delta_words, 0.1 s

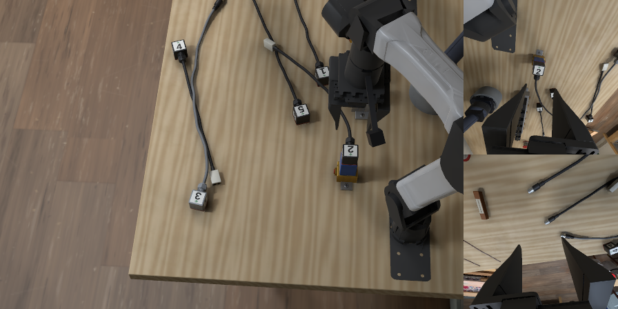R -27 1162 1224, 2 100 0, -7 0 -100, 75. L 158 1117 726, -6 100 6, -99 -7 8, 50. Camera 1281, -4 86 52, 100 5 0

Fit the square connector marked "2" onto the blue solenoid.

R right 0 L right 3 up 2 near 6 tipnear 1 tipright 1
